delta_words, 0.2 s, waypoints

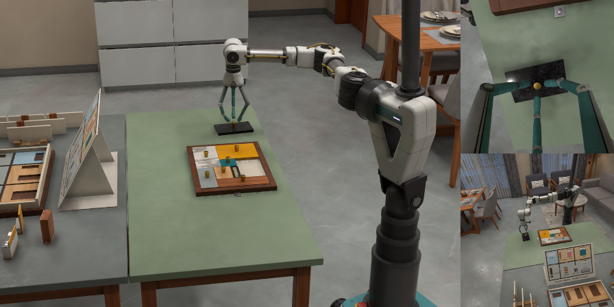R 6 1076 2539, 0 100 0, -87 0 49, 34, tips 0 -24 199, 20 12 200, -21 12 200. Base. Camera 1121, 0 44 90, 100 1 0

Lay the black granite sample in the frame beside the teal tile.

R left 1 down 26 open 1t500500500i499500500m501500500 B500500500
